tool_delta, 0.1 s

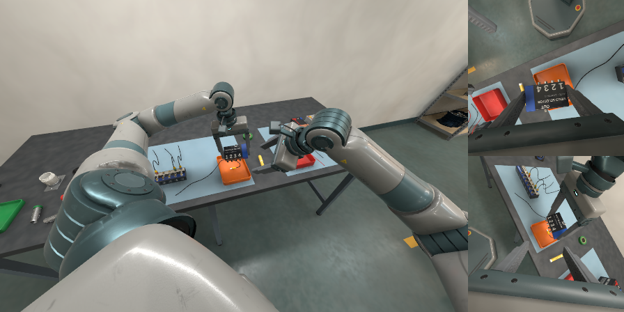R 93 401 378, -38 80 46, 35 -33 88, 90. L 7 475 478, 17 99 2, -99 17 -3, 100. Camera 635, 0 72 70, 100 0 0

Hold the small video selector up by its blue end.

R500500500 L529491497502514531490
